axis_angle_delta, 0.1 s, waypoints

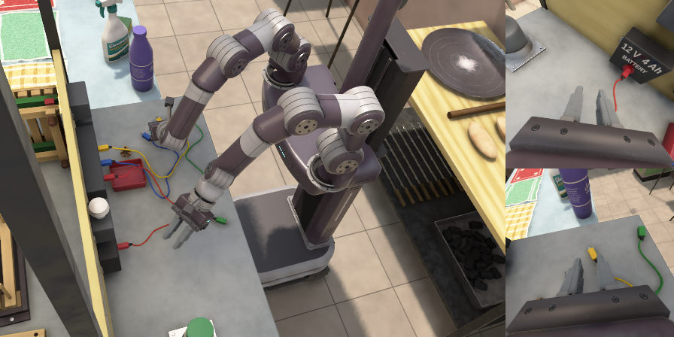R 456 -180 55, -1 -76 -65, -100 2 0, 27. L 519 243 101, 61 32 -73, 49 -87 3, 27. Base. Camera 669 806 1324, -29 -49 -82, -94 31 14

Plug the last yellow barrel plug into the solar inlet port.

right position: -0.3 0.3 -0.7; rotation: 0.79 -0.05 0.61 0.8
left position: -6.5 2.3 0.9; rotation: 0.06 0.02 1.00 22.7
base: 0.0 0.0 0.0
